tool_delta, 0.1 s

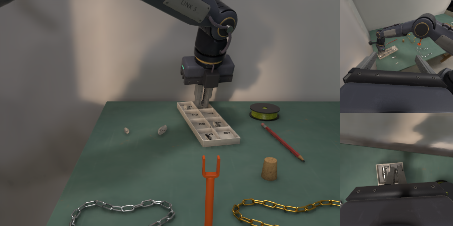R 77 304 878, -7 93 37, 98 0 20, 8. L -251 -54 797, 82 48 -30, -40 11 -91, 110. Camera 1143, 0 36 93, 100 0 0

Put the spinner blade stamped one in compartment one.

R500500500500500500515 L500500500500500500500
